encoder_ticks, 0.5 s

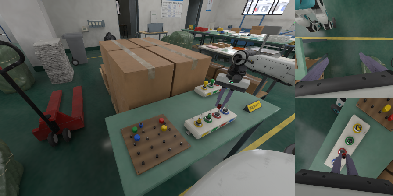R joints 72 98 -73 79 -87 90 -123, 310 -662 123, 1 1 -100, 97 25 1, 17. L joints 141 60 -124 101 -65 97 -144, 417 342 281, 0 0 -100, 0 100 0, 128. Torso joints 351. Base. Camera 141 -50 528, 66 -46 -59, -58 -82 0
2866,3161,1222,2949,1058,3069,651,17,3650,2729,642,3201,1312,3154,408,128,351,0,0,2048

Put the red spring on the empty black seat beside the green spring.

2838,3164,1227,2931,1062,3050,630,11,3650,2728,642,3200,1312,3155,408,128,351,0,0,2048
